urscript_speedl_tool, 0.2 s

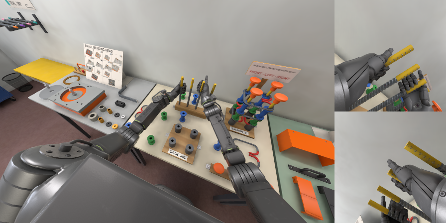R 158 389 530, -75 -23 61, 63 0 78, 0, tips 54 81 67, 19 43 64, 4 42 61, -10 40 58, -24 37 52. L 133 438 540, 96 -23 -13, -13 1 -99, 0, tips 54 -81 67, 19 -43 64, 4 -42 61, -10 -40 57, -24 -38 52. Base. Camera 644, 0 78 63, 100 0 0

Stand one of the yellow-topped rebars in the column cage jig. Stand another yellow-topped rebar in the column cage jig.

speedl(in_tool([0.000, 0.000, 0.000, 0.00, 0.00, 0.00]), a=5) # right
rq_move(255) # right
set_thumb([0.000, 0.000, 0.000]) # right
set_index([0.000, -0.003, -0.005]) # right
set_middle([-0.002, -0.001, -0.013]) # right
set_ring([-0.002, 0.000, -0.011]) # right
set_little([0.001, -0.002, -0.008]) # right
speedl(in_tool([0.000, 0.000, 0.000, 0.00, 0.00, 0.00]), a=5) # left
rq_move(255) # left
set_thumb([0.000, 0.000, 0.000]) # left
set_index([0.000, 0.002, -0.005]) # left
set_middle([-0.002, 0.001, -0.013]) # left
set_ring([0.000, 0.000, -0.011]) # left
set_little([0.000, 0.002, -0.008]) # left
set_base([0.000, 0.000, 0.00])
